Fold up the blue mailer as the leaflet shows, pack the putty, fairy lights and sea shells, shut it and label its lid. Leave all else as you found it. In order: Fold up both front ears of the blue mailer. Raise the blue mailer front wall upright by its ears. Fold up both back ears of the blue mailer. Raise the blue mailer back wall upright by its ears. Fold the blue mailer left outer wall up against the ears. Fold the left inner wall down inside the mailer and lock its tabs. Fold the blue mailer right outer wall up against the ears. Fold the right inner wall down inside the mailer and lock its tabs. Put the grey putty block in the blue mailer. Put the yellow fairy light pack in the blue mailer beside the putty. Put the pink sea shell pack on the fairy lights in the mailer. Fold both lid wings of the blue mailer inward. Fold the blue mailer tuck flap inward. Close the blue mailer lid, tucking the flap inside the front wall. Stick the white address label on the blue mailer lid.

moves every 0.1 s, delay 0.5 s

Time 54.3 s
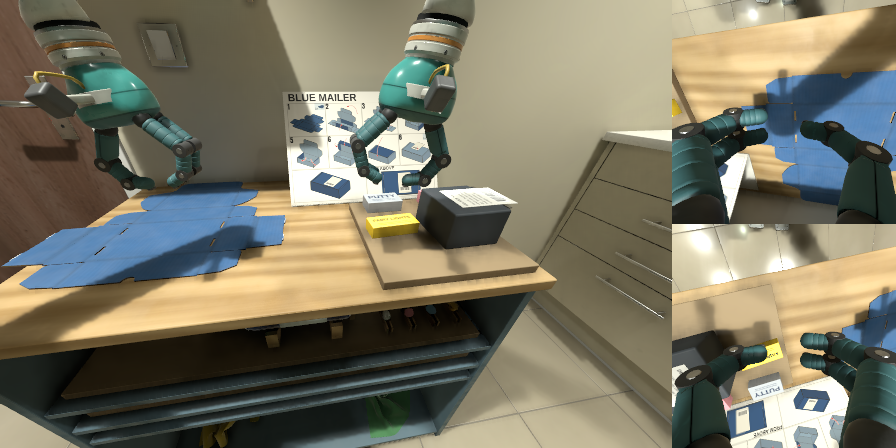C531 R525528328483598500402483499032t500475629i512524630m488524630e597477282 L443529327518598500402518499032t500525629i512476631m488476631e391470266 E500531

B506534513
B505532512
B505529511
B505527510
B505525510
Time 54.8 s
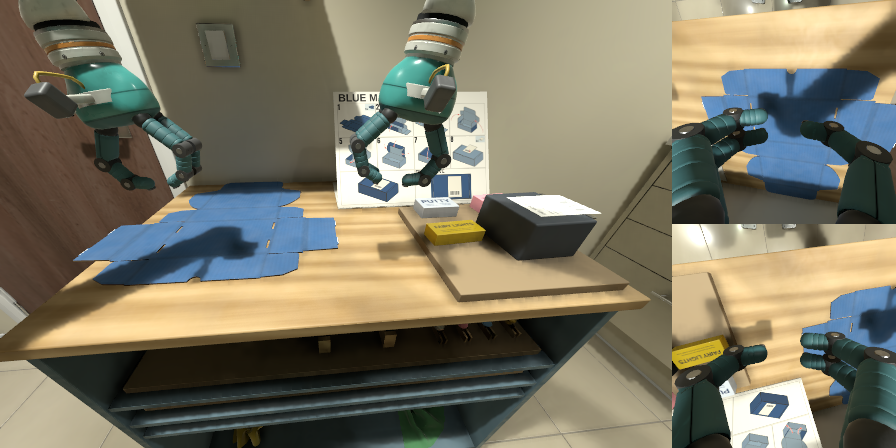C531 R525528328483598500402483499032t500475629i512524630m488524630e596477282 L443529327518598500402518499032t500525629i512476631m488476631e391470266 E500531

B504522509
B503519508
B503517507
B503514505
B502511504
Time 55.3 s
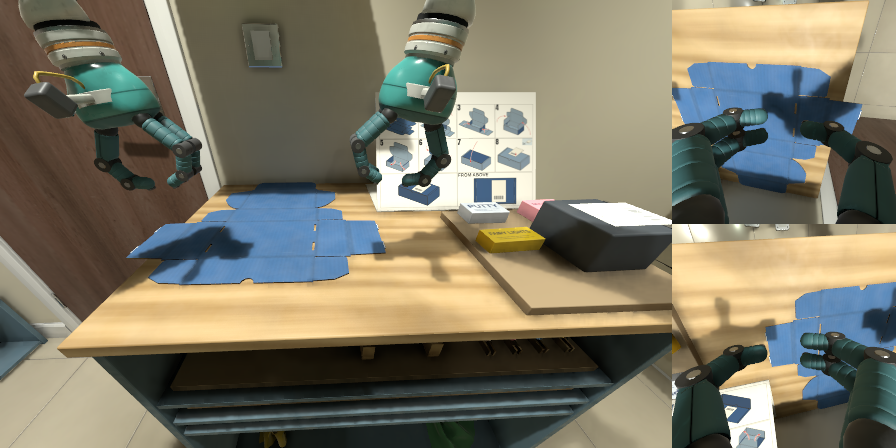C531 R525528328483598500402483499032t500475629i512524630m488524630e596477282 L443529327518598500402518499032t500525629i512476631m488476631e390470266 E500531

B501508503
hold
hold
hold
hold
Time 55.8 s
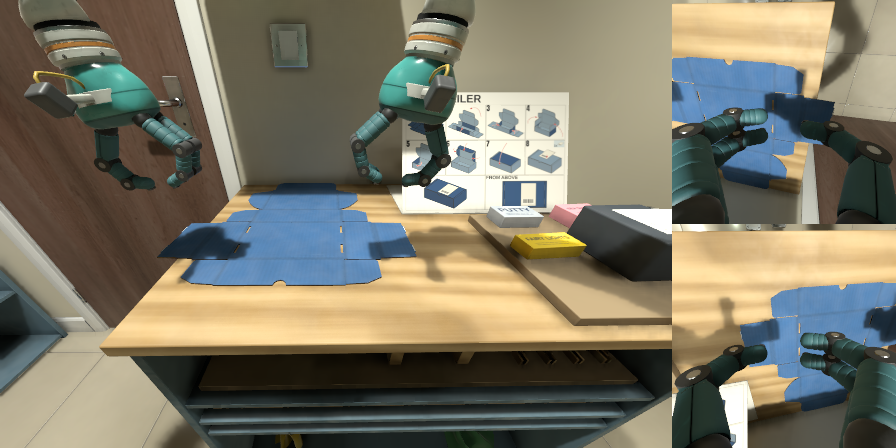C531 R525528328483598500402483499032t500475629i512524630m488524630e595477282 L443529327518598500402518499032t500525629i512476631m488476631e389470266 E500531

hold
R500522498 L501523498500500502500
R501545496 L503545496500500504500
R502556495 L505555495500500505500
R502552496500500500500 L504552496500500505500
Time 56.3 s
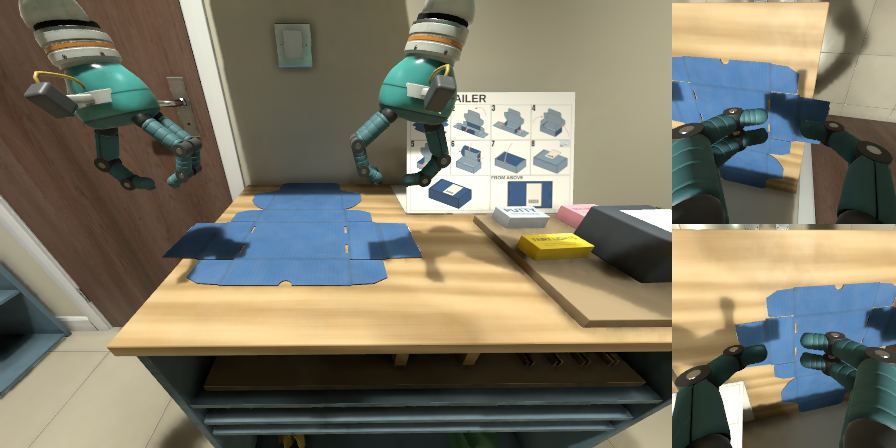C531 R525528328482598500402483499032t500475629i512524630m488524630e594477283 L443529327518598500402518499032t500525629i512476631m488476631e388470266 E500531

R501552496 L504553494500501505500
R501550496 L504551495500501504500
R499539497 L504539497e510516503
R498526499 L503526499
R498512500 L502512500
